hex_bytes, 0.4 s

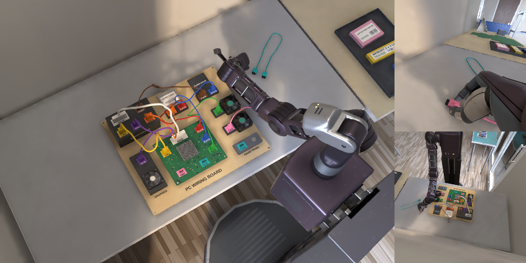R 193 1570 980, -24 86 45, 88 -1 48, 3, tips 14 27 105, 14 48 105, 6 36 61, -8 34 53, -18 33 49. Base. Camera 1583, 3 92 40, 100 -3 0

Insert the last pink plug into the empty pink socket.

83C80379C800800800FFF7F67DD8117F781B8168008017DE8018007F07FB8017DF800800800
